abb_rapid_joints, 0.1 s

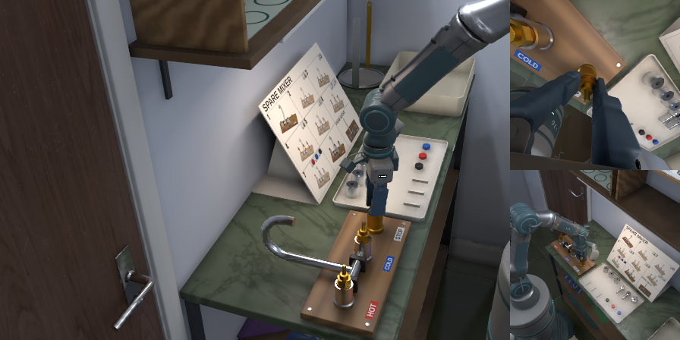R joints -29 16 124 -7 38 158, 417 197 87, 7 -4 -100, 83 -55 8, 25. Torso joints 142. Base. Camera -363 1015 924, 70 -45 -55, -58 -81 -8
MoveAbsJ [-29.4,16.1,123.8,-6.7,38.0,158.1], vmax, fine, tool0;
g_MoveTo 24.5;
Set_torso [141.7];
Set_base [0.0,0.0,0.0];

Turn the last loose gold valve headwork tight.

MoveAbsJ [-29.2,16.3,123.6,-5.9,38.4,157.3], vmax, fine, tool0;
g_MoveTo 0.0;
Set_base [-0.2,0.0,0.0];
